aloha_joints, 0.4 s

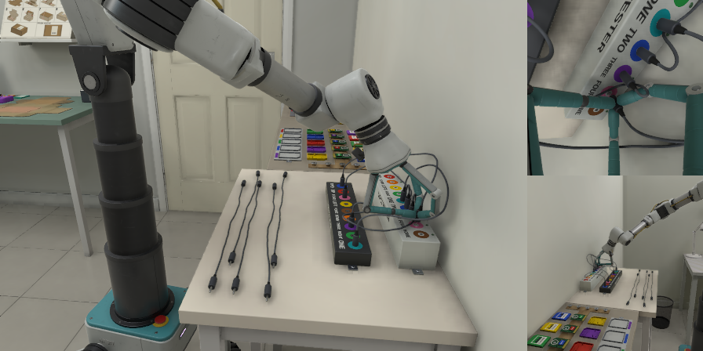R joints 67 27 -105 77 37 -48 66, 751 -120 62, 53 2 -85, 83 20 52, 6, tips 0 -7 163, 9 4 167, -11 4 166. Torso joints 514. Base. Camera 610 -817 426, -23 90 -38, 97 25 0
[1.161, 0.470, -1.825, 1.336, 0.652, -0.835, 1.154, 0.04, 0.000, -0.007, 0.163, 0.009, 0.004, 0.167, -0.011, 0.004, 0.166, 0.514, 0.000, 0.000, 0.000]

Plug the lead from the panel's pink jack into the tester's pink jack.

[1.250, 0.348, -1.801, 1.125, 1.189, -0.961, 0.807, 0.00, 0.000, -0.003, 0.162, -0.005, -0.002, 0.160, 0.001, -0.001, 0.161, 0.514, 0.000, 0.000, 0.000]
